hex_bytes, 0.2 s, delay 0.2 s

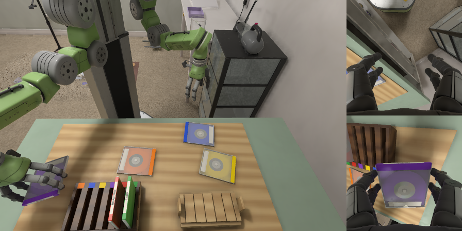R -378 564 200, 31 95 -1, -93 30 -20, 111, tips 18 -64 147, 18 63 147, -18 63 148, -18 -64 147. L 143 577 682, 9 99 -6, 62 -1 79, 100, tips 18 59 147, 18 -58 147, -18 -59 147, -18 59 147. Base. Camera 662, 3 75 67, 100 -4 0

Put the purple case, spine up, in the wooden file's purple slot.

8976D37AC9CC8D35E43C2800800800800800800800800800800800800800800800800800800332800800800800800800800800800800800800800800800
